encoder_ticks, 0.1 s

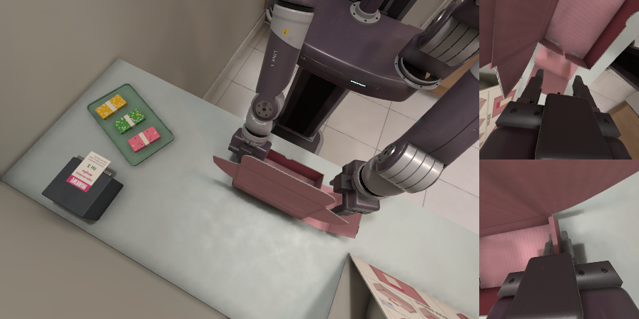R joints -15 1 84 64 -81 7 93, 492 -104 869, 50 1 -87, 1 -100 0, 11. L joints -7 26 19 97 0 38 -64, 461 138 960, 1 0 -100, -95 -32 -1, 60. Torso joints 722. Base. Camera 687 -45 1488, -35 -12 -93, -47 88 7
1883,2065,3009,2775,1130,2126,3102,11,1965,2347,2260,3150,2050,2477,1317,60,722,0,0,2048

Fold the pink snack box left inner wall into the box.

1881,2045,3065,2728,1115,2130,3118,10,1998,2338,2259,3155,2045,2484,1394,60,721,0,0,2048
